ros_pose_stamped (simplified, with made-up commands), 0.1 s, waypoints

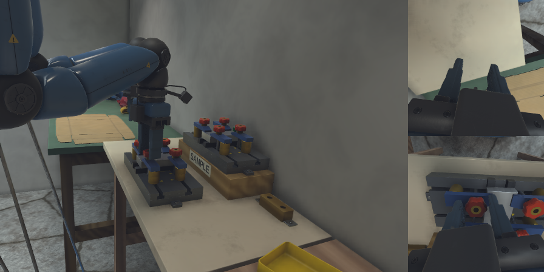R 343 -48 810, 0 0 -100, -22 97 0, 40. L 398 266 820, 0 0 -100, -86 52 0, 40. Base. Camera 141 -702 1046, 45 85 -27, 89 -45 8
right_pose: {position: {x: 0.3432, y: -0.0484, z: 0.8103}, orientation: {x: 0.113, y: -0.994, z: 0.001, w: 0.002}}
right_gripper: {position: 0.0395}
left_pose: {position: {x: 0.3982, y: 0.2656, z: 0.8199}, orientation: {x: -0.491, y: 0.871, z: 0.001, w: 0.001}}
left_gripper: {position: 0.0405}
base: {forward: 0.0000, left: 0.0000, turn_left: 0.000}

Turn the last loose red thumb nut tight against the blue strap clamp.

right_pose: {position: {x: 0.3433, y: -0.0486, z: 0.8109}, orientation: {x: 0.160, y: -0.987, z: 0.001, w: 0.001}}
right_gripper: {position: 0.0000}
left_pose: {position: {x: 0.3985, y: 0.2666, z: 0.8202}, orientation: {x: -0.491, y: 0.871, z: 0.001, w: 0.001}}
base: {forward: -0.0001, left: -0.0001, turn_left: 0.000}
